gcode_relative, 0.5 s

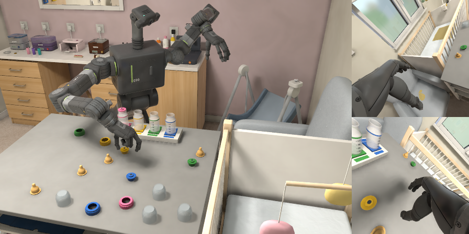R 595 -267 91, -1 1 -100, 53 85 0, 66, tips 15 6 124, 24 87 125, 7 87 126, -10 40 66, -21 39 60. L 401 287 346, 17 4 -98, -96 -20 -17, 96, tips 15 12 123, 21 -106 124, 4 -106 125, -13 -107 122, -28 -104 102. Base. Camera 1711 -570 848, -79 38 -47, 44 90 -2

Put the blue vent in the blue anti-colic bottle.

T1 G91 G1 X85.5 Y-20.9 Z-26.9 A0.0 B0.0 C-7.5 S66.0
T2 G91 G1 X0.6 Y0.5 Z-0.3
